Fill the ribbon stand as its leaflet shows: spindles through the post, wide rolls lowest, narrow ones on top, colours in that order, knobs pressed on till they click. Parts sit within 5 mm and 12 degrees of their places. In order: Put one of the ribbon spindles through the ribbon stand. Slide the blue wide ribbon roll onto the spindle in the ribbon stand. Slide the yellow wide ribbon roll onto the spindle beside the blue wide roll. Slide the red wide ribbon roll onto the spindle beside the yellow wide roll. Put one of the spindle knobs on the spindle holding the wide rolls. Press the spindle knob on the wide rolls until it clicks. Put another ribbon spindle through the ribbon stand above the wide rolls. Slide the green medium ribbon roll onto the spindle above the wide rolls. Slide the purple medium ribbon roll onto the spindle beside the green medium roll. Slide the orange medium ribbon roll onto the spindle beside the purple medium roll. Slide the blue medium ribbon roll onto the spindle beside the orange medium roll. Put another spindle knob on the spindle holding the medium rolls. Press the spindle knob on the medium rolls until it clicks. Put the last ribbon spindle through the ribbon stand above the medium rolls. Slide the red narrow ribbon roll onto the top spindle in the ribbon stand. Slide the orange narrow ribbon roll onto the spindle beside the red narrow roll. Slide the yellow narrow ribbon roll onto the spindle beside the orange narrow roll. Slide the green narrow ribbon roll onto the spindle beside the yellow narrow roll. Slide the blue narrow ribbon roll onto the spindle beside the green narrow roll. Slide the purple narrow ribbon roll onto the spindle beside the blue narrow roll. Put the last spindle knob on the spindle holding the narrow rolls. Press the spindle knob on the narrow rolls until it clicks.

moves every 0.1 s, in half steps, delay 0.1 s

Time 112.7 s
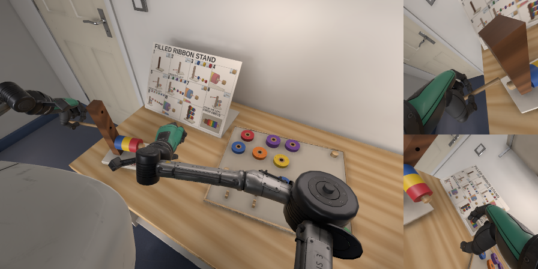C547 R473615355521590539496461592057t515511625i524583625m506583625r490540566l478539559e548582288 L388612379494600502484501401000t518464606i521446608m507455563r490457557l479460552e340572283

R398494501509462486500e449490524
R400494499507464488500e449490522
R404494499507466488500e447490519
R416496500506470490500e455492516
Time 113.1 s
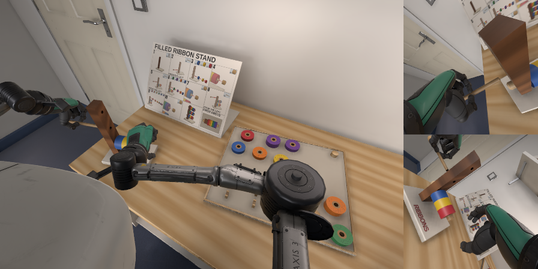C547 R450614356518585549466458584057t515511625i524583625m506583625r490540566l478539559e534580294 L388612379494600502484501401000t518464606i521446608m507455563r490457557l479460552e340572283

R430496503506474492500
R448496501504480494500
R462496500504484496500
R478498499502490498500
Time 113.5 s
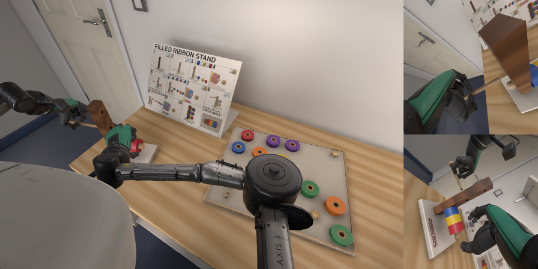C547 R439613356515583554453458578057t515511625i524583625m506583625r490540566l478539559e528579296 L388612379494600502484501401000t518464606i521446608m507455563r490457557l479460552e340572283

hold
hold
R502498500
hold
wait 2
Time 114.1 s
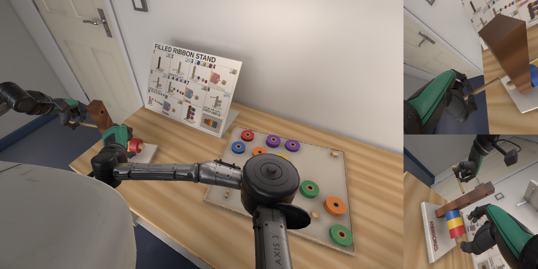C547 R437613356514582555450458576057t515511625i524583625m506583625r490540566l478539559e527579296 L388612379494600502484501401000t518464606i521446608m507455563r490457557l479460552e340572283

L508498498
L514496497
L518494495
L516496495
L514498497
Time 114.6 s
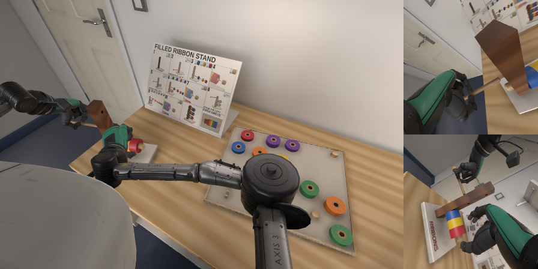C547 R437613356514582555450458576057t515511625i524583625m506583625r490540566l478539559e527579296 L390612379494600502484501401000t518464606i521446608m507455563r490457557l479460552e341572284

L512500497
L512500497
L512498497
L510498496
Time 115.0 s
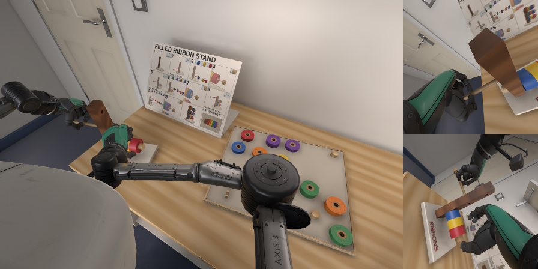C547 R437613356514582555450458576057t515511625i524583625m506583625r490540566l478539559e527579296 L393612378494600502484501401000t518464606i521446608m507455563r490457557l479460552e341572284

L504498498
hold
hold
L512500497498500496500
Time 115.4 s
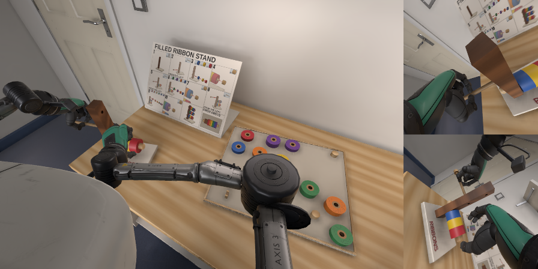C547 R437613356514582555450458576057t515511625i524583625m506583625r490540566l478539559e527579296 L394611378494600502484501401000t518464606i521446608m507455563r490457557l479460552e341572285

L524502493
L537502490498500496500
L541500488
L539498490
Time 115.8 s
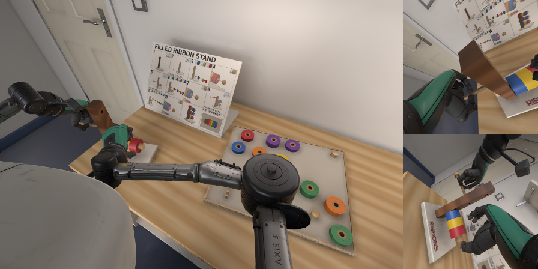C547 R437613356514582555450458576057t515511625i524583625m506583625r490540566l478539559e527579296 L399612376497600501484500401000t518464606i521446608m507455563r490457557l479460552e342572286

L530498491
L518500495
hold
hold
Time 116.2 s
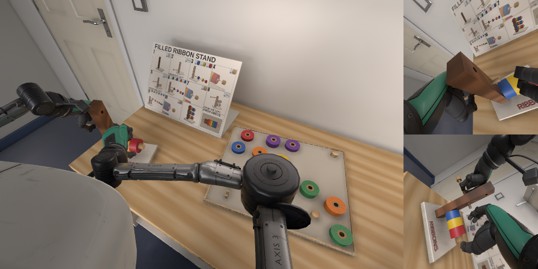C547 R438613356514582555450458576057t515511625i524583625m506583625r490540566l478539559e527579296 L404612375497600501484500401000t518464606i521446608m507455563r490457557l479460552e343572288

L500498500
hold
hold
R524500495498508502500 Lt501496498i500504498l500501501
R551500488498516506500e530502491 Lt501500500i500501500l500500501
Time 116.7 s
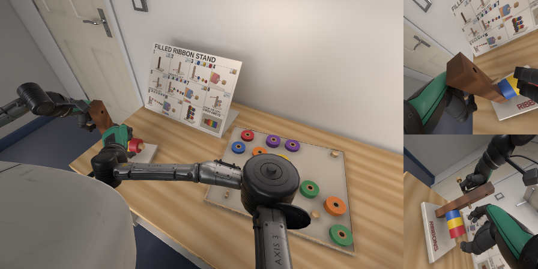C547 R438613356514582555451458576057t515511625i524583625m506583625r490540566l478539559e528579296 L405612375497600500484500401000t518464606i521446608m507455563r490457557l479460552e344572288

R579502484496526510500e551504486 Lt500501500i500499500l500499500
R595504481493532512500e559506481 Lt500502500i500498500l500499500
R607504479491536514500e565512475 Li500498499
R611502479491536514500e568510469 Lt500503500i500497499
